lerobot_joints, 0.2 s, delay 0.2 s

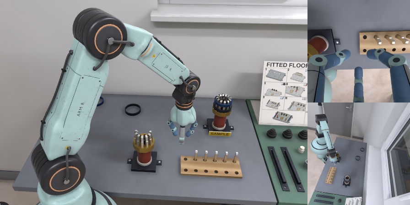R joints 53 20 114 6 43 66, 269 -352 1015, 1 -1 -100, -53 -85 0, 37, tips 0 -26 147, 23 13 147, -23 13 147. Torso joints 314. Base. Camera -472 -295 1755, 78 5 -62, 6 -100 -1
{"j1.pos": 52.6, "j2.pos": 20.1, "j3.pos": 113.6, "j4.pos": 5.7, "j5.pos": 42.9, "j6.pos": 65.7, "grip.pos": 26, "thumb_x.pos": 0.0, "thumb_y.pos": -26.4, "thumb_z.pos": 146.8, "index_x.pos": 22.8, "index_y.pos": 12.9, "index_z.pos": 147.1, "middle_x.pos": -23.0, "middle_y.pos": 12.8, "middle_z.pos": 146.9, "t1.pos": 313.8, "forward.pos": 0.0, "left.pos": 0.0, "turn_left.pos": 0.0}

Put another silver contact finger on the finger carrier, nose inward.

{"j1.pos": 55.7, "j2.pos": 31.8, "j3.pos": 105.9, "j4.pos": 6.0, "j5.pos": 39.6, "j6.pos": 33.0, "grip.pos": 26, "thumb_x.pos": 0.0, "thumb_y.pos": -26.4, "thumb_z.pos": 146.9, "index_x.pos": 22.9, "index_y.pos": 13.0, "index_z.pos": 147.0, "middle_x.pos": -22.1, "middle_y.pos": 12.8, "middle_z.pos": 146.9, "t1.pos": 313.8, "forward.pos": -0.1, "left.pos": -0.1, "turn_left.pos": 0.0}
